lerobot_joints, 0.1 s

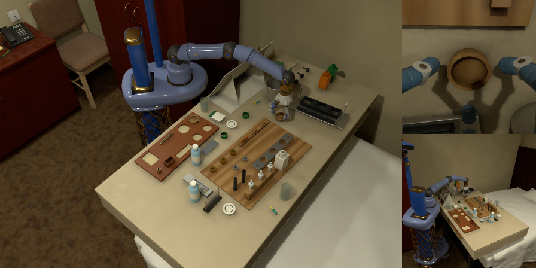R joints 28 67 -11 42 11 72 -136, 603 -337 915, 0 1 -100, -17 99 1, 76, tips 0 -45 146, 40 23 146, -40 23 146. Torso joints 576. Base. Camera 72 -1705 2332, 4 67 -74, 99 -11 -5
{"j1.pos": 28.2, "j2.pos": 66.9, "j3.pos": -10.7, "j4.pos": 42.4, "j5.pos": 10.9, "j6.pos": 71.9, "j7.pos": -135.8, "grip.pos": 53, "thumb_x.pos": 0.0, "thumb_y.pos": -45.5, "thumb_z.pos": 146.4, "index_x.pos": 39.6, "index_y.pos": 23.2, "index_z.pos": 146.3, "middle_x.pos": -39.8, "middle_y.pos": 23.0, "middle_z.pos": 146.4, "t1.pos": 576.1, "forward.pos": 0.0, "left.pos": 0.0, "turn_left.pos": 0.0}

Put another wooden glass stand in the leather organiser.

{"j1.pos": 28.5, "j2.pos": 68.6, "j3.pos": -10.2, "j4.pos": 43.0, "j5.pos": 11.1, "j6.pos": 69.5, "j7.pos": -136.0, "grip.pos": 53, "thumb_x.pos": 0.0, "thumb_y.pos": -45.6, "thumb_z.pos": 146.4, "index_x.pos": 39.9, "index_y.pos": 23.3, "index_z.pos": 146.4, "middle_x.pos": -39.8, "middle_y.pos": 23.1, "middle_z.pos": 146.5, "t1.pos": 576.2, "forward.pos": 0.0, "left.pos": 0.0, "turn_left.pos": 0.0}
